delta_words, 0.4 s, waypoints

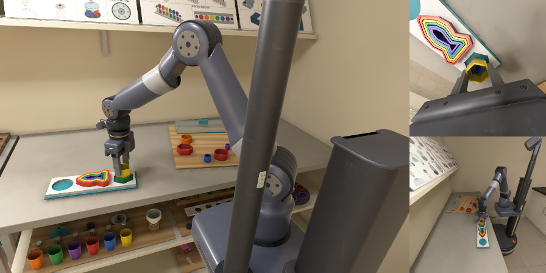R -253 498 742, -1 100 1, 21 -1 98, 45. Base. Camera 558, 3 44 90, 100 -7 0

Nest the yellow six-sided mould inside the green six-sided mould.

R down 9 close 10 B500500500
